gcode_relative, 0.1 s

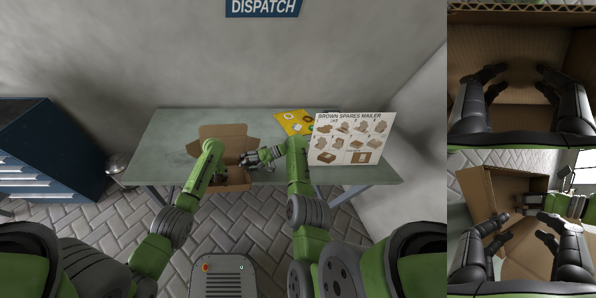R 521 -104 113, -5 82 -57, -5 57 82, 44, tips 19 -27 146, 18 33 146, -18 33 147, -18 -23 145. L 505 38 17, 2 -1 -100, -7 100 -1, 47, tips 18 31 146, 18 -32 146, -18 -33 146, -18 34 146. Base. Head 0 50. Camera 102 -2 735, 65 0 -76, 0 -100 0

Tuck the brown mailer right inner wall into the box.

T1 G91 G1 X0.0 Y0.0 Z0.0 A0.0 B0.0 C0.0 S53.8
T1 M100 (thumb) -0.1 -1.1 1.0
T1 M100 (ring) 0.0 -2.1 0.1
T2 G91 G1 X0.0 Y0.0 Z0.0 A0.0 B0.0 C0.0 S51.8
T2 M100 (thumb) 1.0 1.5 0.1
T2 M100 (index) 0.0 -1.2 -0.9
